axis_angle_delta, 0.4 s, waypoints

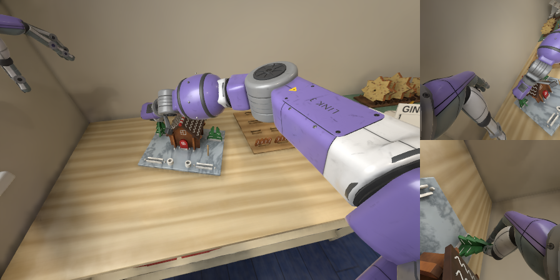R 731 -58 105, 56 -29 -78, 52 85 5, 0, tips 16 36 124, 16 54 126, 6 45 63, -10 44 56. L 650 151 374, 17 -20 -97, -63 74 -26, 96, tips 15 12 123, 21 -106 124, 4 -106 125, -13 -107 122. Base. Camera 161 -34 513, 64 -30 -71, -43 -91 0

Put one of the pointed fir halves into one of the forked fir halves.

right position: 0.0 0.0 -0.2; gripper: 0.3; thumb: 0.0 -0.3 0.0; index: 0.0 0.3 0.0; ring: 0.0 0.0 0.0
left position: 0.0 0.0 0.0
base: 0.0 0.0 0.0
